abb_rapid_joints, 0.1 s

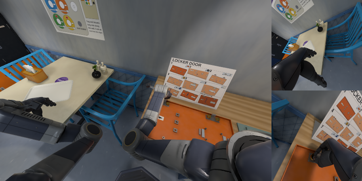R joints -42 49 80 82 -57 -56 16, 558 -304 39, 0 0 -100, 67 -74 0, 0, tips 15 39 123, 17 54 124, 6 44 68, -10 41 61, -22 40 55. L joints -12 50 55 113 -17 -114 -53, 450 351 221, 0 0 -100, -100 0 0, 96, tips 15 12 123, 21 -106 124, 4 -106 125, -13 -107 122, -28 -104 102. Torso joints 606. Base. Camera 114 -15 667, 67 -13 -73, -19 -98 0
T_ROB_R: MoveAbsJ [-42.3,48.7,80.4,81.8,-57.1,-55.9,15.6], vmax, fine, tool0;
T_ROB_R: g_MoveTo 0.0;
T_ROB_R: Set_thumb [15.0,38.9,122.9];
T_ROB_R: Set_index [16.8,53.5,123.9];
T_ROB_R: Set_middle [6.1,44.1,67.9];
T_ROB_R: Set_ring [-10.0,41.3,60.5];
T_ROB_R: Set_little [-21.6,39.9,54.6];
T_ROB_L: MoveAbsJ [-11.6,50.1,55.0,113.2,-16.7,-114.2,-53.3], vmax, fine, tool0;
T_ROB_L: g_MoveTo 96.0;
T_ROB_L: Set_thumb [15.0,12.0,123.1];
T_ROB_L: Set_index [21.1,-105.7,124.2];
T_ROB_L: Set_middle [4.0,-106.2,125.3];
T_ROB_L: Set_ring [-12.6,-106.9,121.5];
T_ROB_L: Set_little [-28.2,-104.4,102.2];
Set_torso [605.8];
Set_base [0.0,0.0,0.0];

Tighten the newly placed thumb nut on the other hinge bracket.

T_ROB_R: MoveAbsJ [-42.5,48.7,80.4,82.2,-57.1,-55.8,15.9], vmax, fine, tool0;
T_ROB_R: Set_thumb [15.0,35.9,124.9];
T_ROB_R: Set_index [15.8,58.5,125.9];
T_ROB_R: Set_middle [6.1,44.1,70.9];
T_ROB_R: Set_ring [-10.0,41.3,63.5];
T_ROB_R: Set_little [-21.6,38.9,57.6];
T_ROB_L: MoveAbsJ [-11.6,50.0,55.0,113.3,-16.6,-114.3,-53.4], vmax, fine, tool0;
Set_base [0.0,-0.1,0.0];
